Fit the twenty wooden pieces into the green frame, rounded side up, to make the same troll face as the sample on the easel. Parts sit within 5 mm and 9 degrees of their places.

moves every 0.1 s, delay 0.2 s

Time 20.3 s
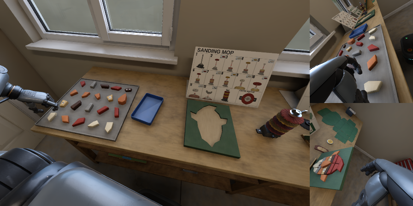C548 R676539277475597497585520451096t517487622i529606623m506607625r482607621e616509221 L360628351501600498405500469027t517483607i527424609m506456575r487459567e382573275 E522548

hold
hold
L499506501500501500500t500498500i500503500
L498513502i500502499
L499517502t500491499i499509497m500500498r500500498
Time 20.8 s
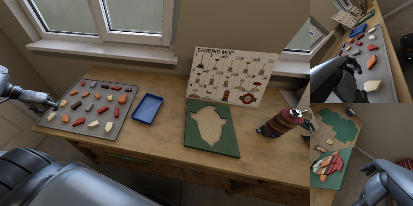C548 R676539277476597497585520451096t517487622i529606623m506607625r482607621e616509221 L360629351500600498405499470026t517483607i527425609m506456575r487459567e383573276 E522548

L499518501t500497500i500503500m500501500r500501500
L500515500t500494499i499506499m500500499r500500498
L500510499t500502501i500498502m500500501r500500501
Lt500499500i500502500m500499500r500500499
L500501500t500502501i500497501m500500501r500500501
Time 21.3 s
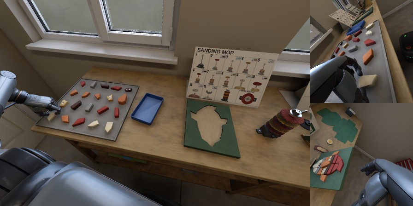C548 R676539277476597497585520451096t517487622i529606623m506607625r482607621e616509221 L359637352500600498404499470016t517476607i526432608m506456574r487460566e384576278 E522548

L500500500500501500500
L500500500
Lt500501500
Lt500497500i500503500
Lt500495500i500505500
